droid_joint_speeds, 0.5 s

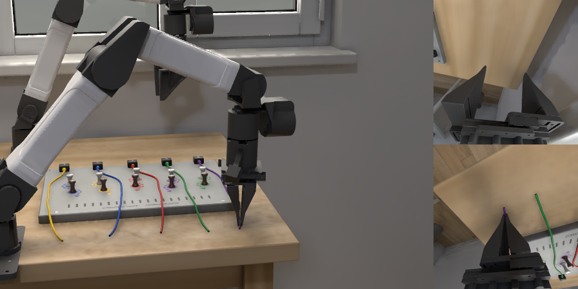R joints 9 42 72 68 90 -70, 481 -272 792, -4 0 -100, -98 18 3, 2. L joints -1 24 73 82 87 1, 397 294 911, 1 -5 -100, -3 100 -6, 75. Camera 224 -1475 1290, 17 95 -28, 98 -18 0

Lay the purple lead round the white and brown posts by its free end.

[0.02, 0.01, -0.50, 0.55, -0.01, -0.03, 1.00, 0.00, 0.00, 0.00, 0.00, 0.00, 0.00, 0.00]
